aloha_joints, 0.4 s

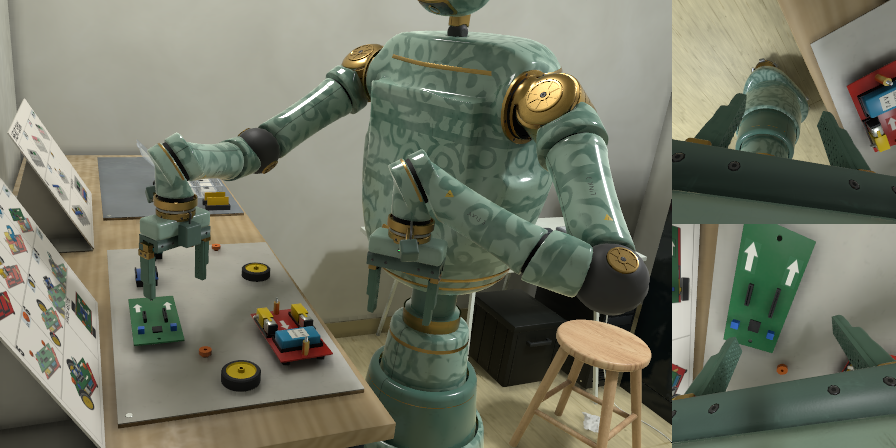R joints 61 4 -47 61 86 -127 -24, 555 -80 946, -1 0 -100, -95 -30 0, 98. L joints 39 50 -50 136 114 -138 -24, 309 212 972, 0 0 -100, 56 -83 0, 78. Torso joints 397. Base. Camera 930 840 1410, -57 -75 -33, -81 58 9
[0.684, 0.864, -0.880, 2.372, 1.983, -2.402, -0.425, 0.71, 1.059, 0.069, -0.826, 1.059, 1.495, -2.212, -0.424, 0.89, 0.397, 0.000, 0.000, 0.000]

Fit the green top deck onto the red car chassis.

[0.683, 0.865, -0.879, 2.371, 1.984, -2.402, -0.426, 0.71, 1.108, 0.069, -0.783, 0.874, 1.399, -2.090, -0.096, 0.89, 0.397, 0.000, 0.000, 0.000]
